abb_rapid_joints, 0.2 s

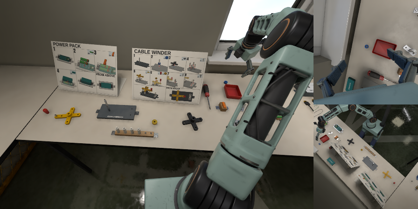R joints 40 44 15 65 -14 49 -134, 651 -378 972, 34 -20 -92, -89 -37 -25, 138. Torso joints 295. Base. Camera -3 130 1428, 65 -4 -76, -6 -100 0
MoveAbsJ [39.7,44.4,15.3,64.9,-14.1,48.9,-134.0], vmax, fine, tool0;
g_MoveTo 138.0;
Set_torso [295.4];
Set_base [0.0,0.0,0.0];

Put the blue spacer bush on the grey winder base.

MoveAbsJ [39.7,44.4,15.3,65.0,-14.3,48.5,-134.4], vmax, fine, tool0;
